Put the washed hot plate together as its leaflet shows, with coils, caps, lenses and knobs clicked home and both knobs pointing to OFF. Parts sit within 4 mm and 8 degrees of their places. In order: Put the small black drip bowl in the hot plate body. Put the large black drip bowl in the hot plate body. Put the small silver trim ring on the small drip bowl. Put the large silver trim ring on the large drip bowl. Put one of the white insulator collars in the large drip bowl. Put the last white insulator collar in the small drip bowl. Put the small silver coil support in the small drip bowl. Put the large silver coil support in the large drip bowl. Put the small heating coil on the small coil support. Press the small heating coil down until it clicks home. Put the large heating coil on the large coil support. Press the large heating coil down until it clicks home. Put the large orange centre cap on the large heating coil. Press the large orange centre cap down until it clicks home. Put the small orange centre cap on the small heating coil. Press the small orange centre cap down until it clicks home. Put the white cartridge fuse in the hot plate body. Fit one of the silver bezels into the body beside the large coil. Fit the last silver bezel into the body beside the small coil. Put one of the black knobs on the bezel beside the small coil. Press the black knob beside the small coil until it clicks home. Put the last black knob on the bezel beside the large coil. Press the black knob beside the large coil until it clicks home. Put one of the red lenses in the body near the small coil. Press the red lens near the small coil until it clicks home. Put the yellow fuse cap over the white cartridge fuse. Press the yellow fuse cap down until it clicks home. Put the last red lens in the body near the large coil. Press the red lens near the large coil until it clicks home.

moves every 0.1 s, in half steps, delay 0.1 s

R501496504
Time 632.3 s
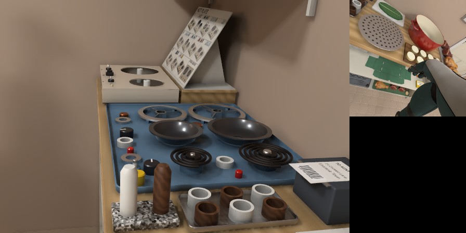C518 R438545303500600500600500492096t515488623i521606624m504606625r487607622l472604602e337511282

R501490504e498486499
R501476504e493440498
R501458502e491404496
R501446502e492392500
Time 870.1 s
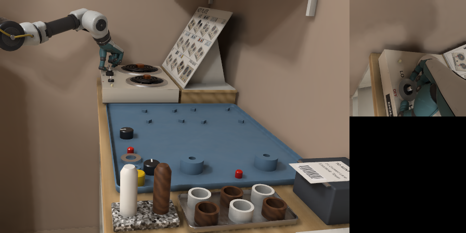C518 R438577616499600500547500588032t515515608i516579609m506544565r490541558l478540552e366537547

Rt501500500m500499507r500500504
Rm500501505r500499503l500500502
R498496499m500501504r500500502l500501503
R498486499r500500502
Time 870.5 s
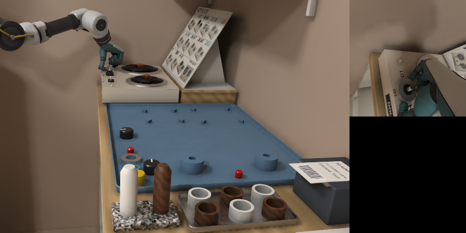C518 R438577616499600500547500588032t516515608i516579609m506543573r490540562l478539556e366537547

R498470499r500500502
R500456492500504500500r500500502l500500501
R501448475500510500500r500500502
R507454450500520500500l500499501
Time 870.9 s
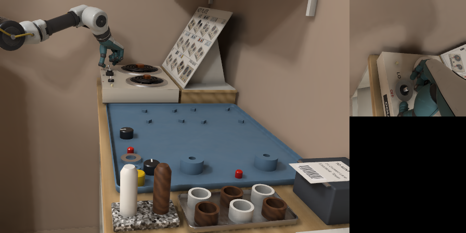C518 R438572615499600500549500587032t516515608i516579609m506544574r490540565l478540559e366538547

R514464423500530500500
R518478408500536500500
R518486402500538500500l501500500
R518492402498538501500
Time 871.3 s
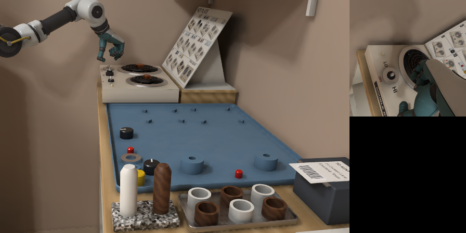C518 R442566600499600501566500575032t516515608i516579609m506544574r490540566l478539559e365545538

R518494402498538501500
R519494403498536501500
R519494403499536498500
R518494402499538498500
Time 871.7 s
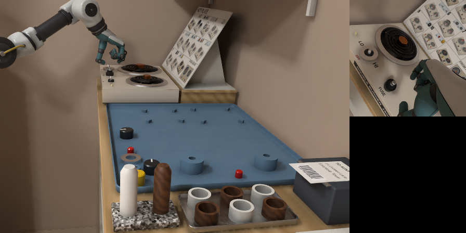C518 R446565580499600501583500556032t516515608i516579609m506544574r490540566l479539559e366551526

R516494402500538500500
R517494404498536501500
R519494410498534501500
R514494423498528501500
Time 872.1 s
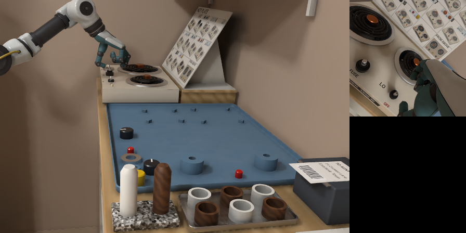C518 R451565560500600501594500533032t516515608i516579609m506544574r490540566l479539559e369553513

R511494441500520500500
R504496463500510500500
hold
R497496497
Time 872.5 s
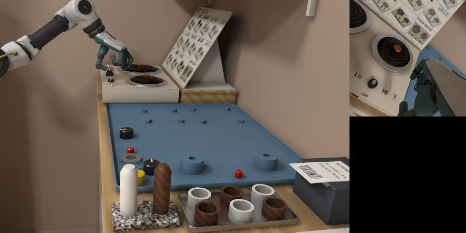C518 R453564550500600501598500521032t516515608i516579609m506544574r490540566l479539559e371554505

hold
hold
hold
Rt500498503i500503505m500500504
Rt502491511i502511513m499505523
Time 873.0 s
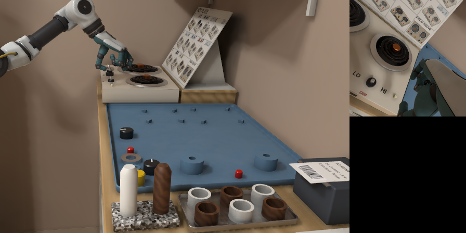C518 R453564550500600501598500521032t516515608i515580609m506544574r490540566l479539559e371553505

Rt502483515i503520515m498525543
Rt499479511i505521509m499549543
Rt499484504i506510503m500551527
Rt498490500i505505500m502537508
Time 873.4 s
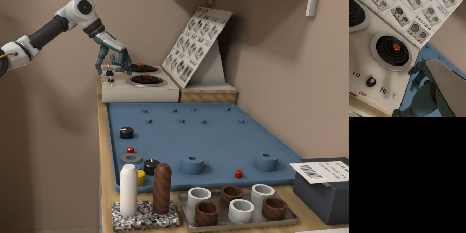C518 R453564550500600501598500521081t517494624i519603625m504577622r490540566l479539559e371553505

Rm502520501
hold
hold
B499499500
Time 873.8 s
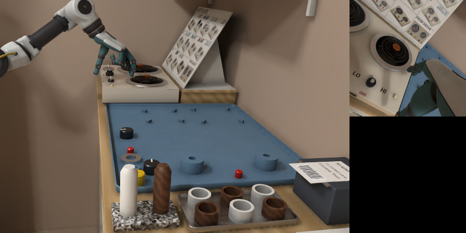C518 R453564550500600501598500521096t515488623i523604625m506606626r490540566l479539559e371553505

B496494500
B493486500
B489479499
B485474499
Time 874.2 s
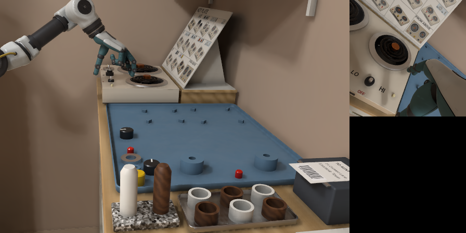C518 R454564546500600500598500521096t515488623i523604625m507606626r490540566l479539559e372553499

B483469499
R498496499 B482466499
B481465499
B480464500
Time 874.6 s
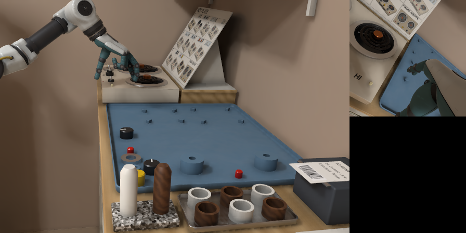C518 R459564529500600501598500521096t515488623i523604625m507606626r490540566l479539559e376553482

B481466500
B482468499
B484472499
B488478499
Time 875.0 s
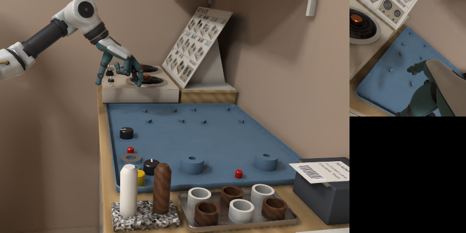C518 R463564512500600501598500521096t515488623i523604625m507606626r490540566l479539559e380553467

B492484500
B495491500
hold
hold
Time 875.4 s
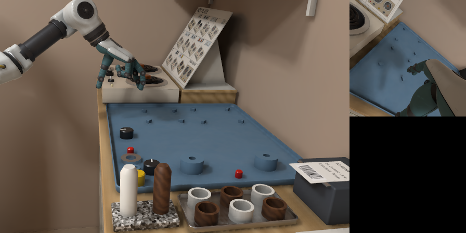C518 R464564505500600501598500520096t515488623i523604625m507606626r490540566l479539559e381554462

hold
hold
hold
hold
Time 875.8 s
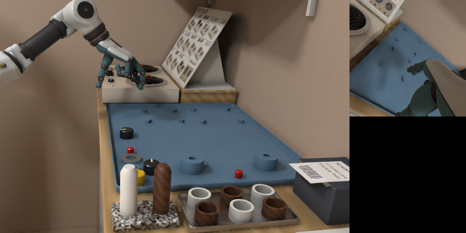C518 R464564507500600501598500521096t515488623i523604625m507606626r490540566l479539559e381553462

hold
hold
hold
hold
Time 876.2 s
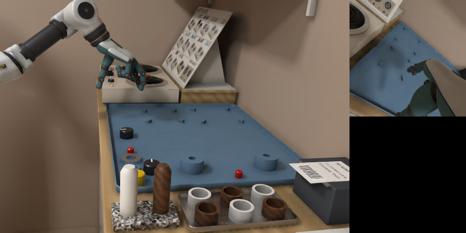C518 R464564506500600501598500520096t515488623i523604625m507606626r490540566l479539559e381553462

hold
hold
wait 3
R502500483500504500500t500510502i501495501m500494500
R506502461500510500500t500517502i501488501m500488500
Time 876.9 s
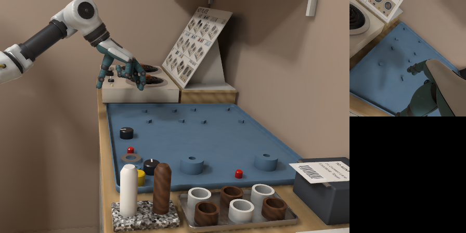C518 R464564506500600501598500520096t515488623i523604625m507606626r490540566l479539559e382553461

R510506433500522500500t500515501
R516508415500530500500t500510500m500489500
R518510402500536500500t500509500i500494499m500489500
R519510397499538498500t499505499i500491499m500488499
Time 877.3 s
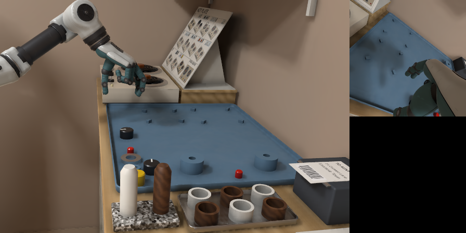C518 R467566492500600501600500504071t515506625i524592626m506592626r490540566l479539559e384552447

R519512397499540498500t500504500i500491500m500494500
R519512397498540501500t500503500i500496500m500495500
R521512397498540501500t500501500m500499500
R521512395498540501500t500506500i500498500m500497500r500500499l500500499
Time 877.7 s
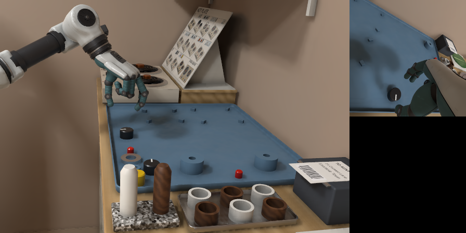C518 R472569471500600500597500477056t515511625i524582626m506582625r490540566l479539559e386546430

R521512397500540500500t500500499i500499500m500499500r500501500l500500501
R519514397500540500500t500505500i500497500m500496500r500500499l500500499
R519520403498538501500t500499500i500499500m500499500r500500501l500500501
R516528415498534499500
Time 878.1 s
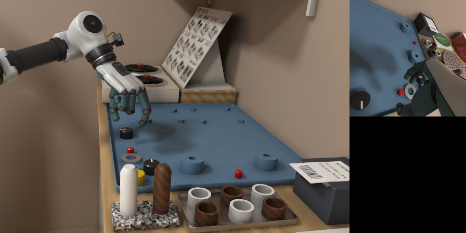C518 R477573450500600501587500451050t515515624i524580626m506579625r490540565l479539559e388538417

R511532441498524499500m500501500
R504532470500514500500
R501520489500506500500
hold
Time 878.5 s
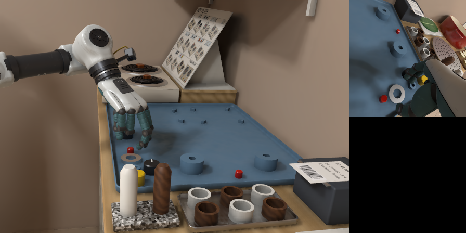C518 R479579439500600500579500439051t515514624i524580626m506580625r490540566l479539560e387538416

R499498502
hold
hold
hold
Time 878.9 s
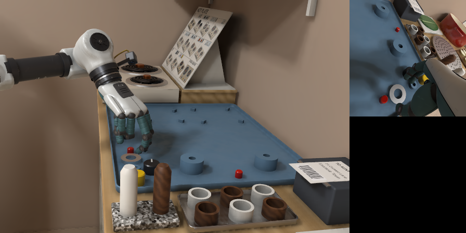C518 R480580439500600500579500439051t515513624i524580626m506580625r490540566l479539560e387538417

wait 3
R499508502
R499518502
R499524502
R499524502
R499520502
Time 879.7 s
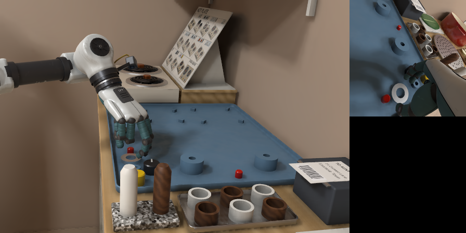C518 R480584440500600500579500439051t515513624i524580626m506580625r490540566l479539560e386541419

R498514501
R498508501
R498506501498502501500
hold
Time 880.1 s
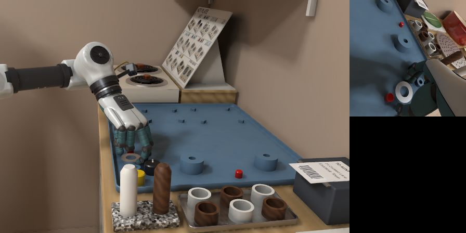C518 R480587439500600500579500438051t515513624i524580626m506580625r490540566l479539560e386542421

hold
hold
Rt500505500i500495500m500495500
hold
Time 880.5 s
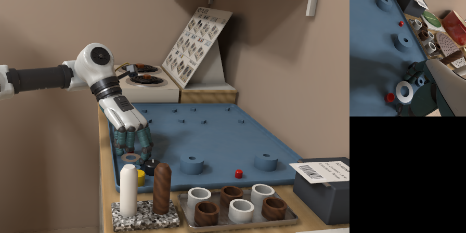C518 R480587439500600499578499438050t515514624i524580626m506579625r490540566l479539560e386542421

Rt500505500i500495500m500495500
Rt500505500i500494500m500495500
Ri500494500m500495500
Rt500504500i500494500m500495500
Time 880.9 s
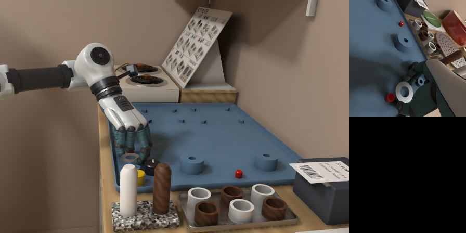C518 R480587440500600499578499438040t515517625i524573626m506572625r490540566l479539560e386542421

Rt500501500i500498500m500499500
Rt501506499i499497499m500498499r500500499l500500499
Rt501511498i499495498m500497498r500500497l501500497
Rt501514497i499494498m500495498
Rt501513498r500500497l501501497
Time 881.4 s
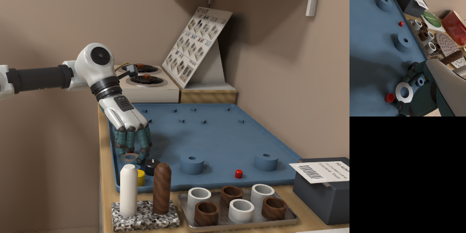C518 R480587440500600499578499438038t515518624i524571625m506571625r490540564l479539558e386542421

Rm500495499r500500497l501500497
Ri499494499r500500497l500500498
Rr500500497l500500498
hold
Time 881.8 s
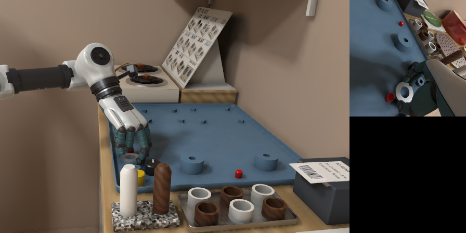C518 R480587440500600499578500438037t515519624i524571625m506571625r490540560l479540554e386542421

R498496501t500512498r500501497l500501498
R498482501499498498500
R498464507499496498500t500510499r500501498l500501498
R494446524500486500500t500508499i500496500m500496499
R488438547500476500500r499501499l500501499
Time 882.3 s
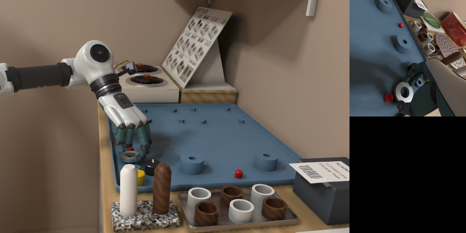C518 R480584440501600499580499440037t515519624i524571625m506571625r490541558l478541552e386540419

R482442571500468500500
R479452589500464500500r500501499
R476464600501462502500
R476470602500460500500
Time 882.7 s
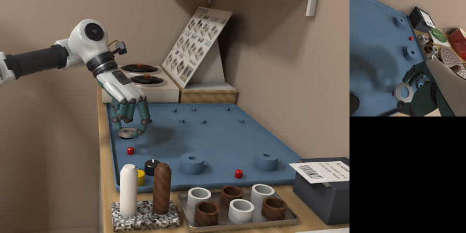C518 R475573457500600499592499462038t515518624i524571626m506571625r490542557l478542552e386542423

R476476602500460500500
R476478602500460500500
R476482602500462500500
R474484603500462500500
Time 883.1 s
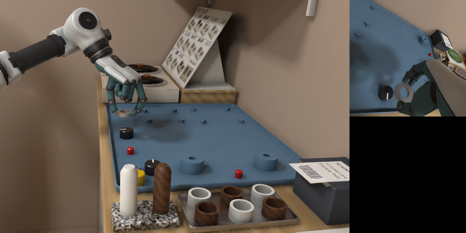C518 R471569475500600499599499485038t515518624i524571626m506571625r490542556l478542551e385549437

R474486603500462500500
R474486603502462501500
R474488603501462502500
R474486603500462500500
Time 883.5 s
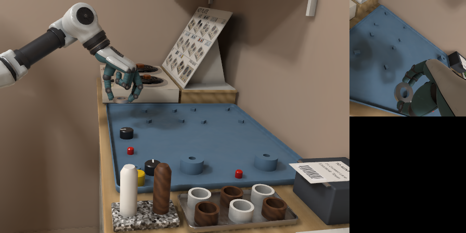C518 R466567495500600499599500512038t515518624i524571626m506571625r490542557l478542551e382553454

R474486601500462500500
R474486603502460499500
R474486603502460499500
R474486601500462500500
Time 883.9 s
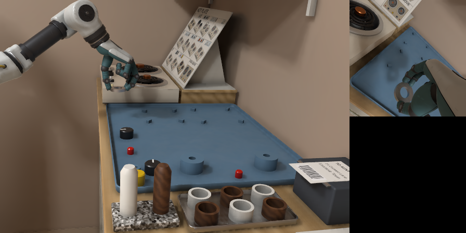C518 R461565516500600499593500538038t515518624i524571626m506571625r490542556l478542551e379553471

R472486601500462500500
R474486601500462500500t501509499r499501500
R474486601500462500500
R474486601502462499500
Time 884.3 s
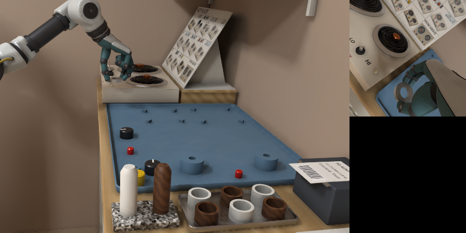C518 R456563536500600499579501561038t515519624i524571626m506571625r490542557l478542551e377549486

R474488601502462499500
R473490599500462500500
R475496596500464500500
R475504588502466499500t501510498i499495499
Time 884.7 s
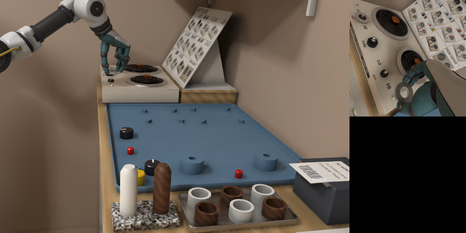C518 R451562556500600498560501580038t515519624i524571626m506571625r490543557l478542551e377542499

R482516561502476499500t501511498r500501499
R488524532500486500500t501512498i499494499m500495499l500500499
R495518512500494500500t501510499
Rt501508499i499495499m500496499
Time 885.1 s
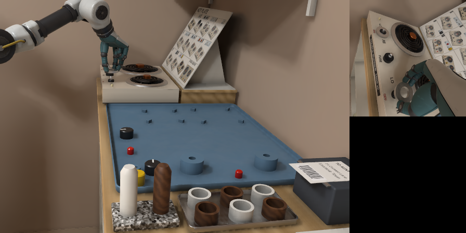C518 R448566567500600498548502588037t515519624i524571626m506571625r490543556l478542551e377539502

hold
Ri499496499l501500501
hold
R496502501
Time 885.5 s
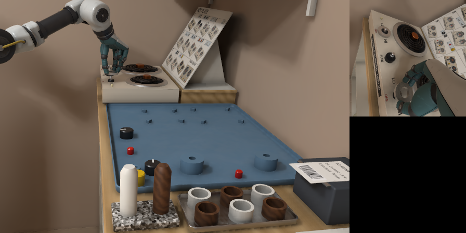C518 R449566567500600499547501588038t515518624i524571626m507571625r490543556l478542551e377539502

R496512499
R496518499
R496518499
R496514499
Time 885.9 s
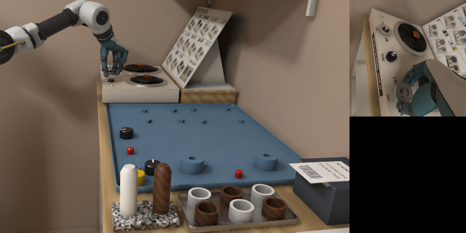C518 R448569567500600499547501588038t515518624i524571626m507571625r490543556l478542551e376540502

R496510501
R498506501
R498504501
R498504499
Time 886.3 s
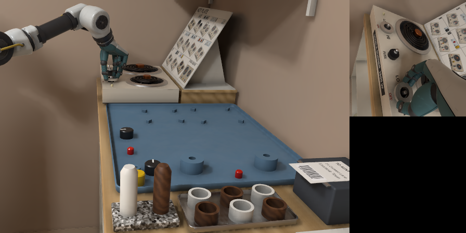C518 R448572567500600499547501588038t515518624i524571626m507571625r490543556l478542551e376540501

R496506499
R496504501
R498500501
Rt499509498i500496499
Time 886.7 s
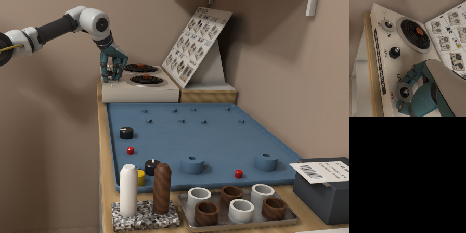C518 R448573567500600499547501588038t515518624i524571625m507571625r490543556l478542551e375541501

hold
hold
hold
hold
